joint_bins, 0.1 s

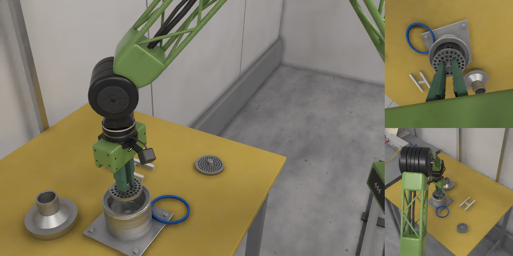R joints -6 34 104 0 42 36, 821 77 115, 0 0 -100, 50 87 0, 15. Torso joints 605. Camera 694 715 692, -2 -83 -55, -100 2 1

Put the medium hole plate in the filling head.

128 128 128 128 127 128 0 128
